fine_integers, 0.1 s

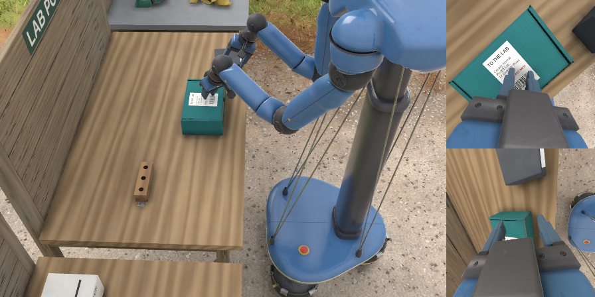R 402 -345 165, 41 -16 -90, -91 -2 -41, 70. L 498 -210 107, 28 -34 -90, -79 -61 -2, 26. Base. Camera 355 1189 1346, 4 -67 -75, -100 -4 -2
40244,-34505,16523,-20370,20613,-6111,6990,49784,-20996,10656,25936,-12898,6182,2625,0,0,0

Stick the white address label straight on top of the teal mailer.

40310,-34533,16472,-20372,20616,-6097,6990,49400,-21020,9326,25930,-12908,6145,2625,10,-11,-5
